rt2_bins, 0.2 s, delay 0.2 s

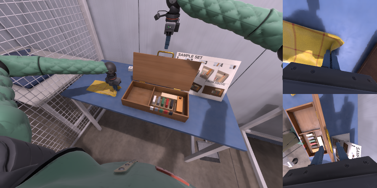R 774 -13 357, 0 -1 -100, 99 -11 0, 40. L 656 349 14, 1 0 -100, -9 -100 0, 3. Base. Head 12 48. Camera 140 19 589, 65 13 -74, 20 -98 0

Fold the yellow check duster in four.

0 128 128 128 128 128 128 163 128 132 134 128 128 128 254 128 128 128 128 128
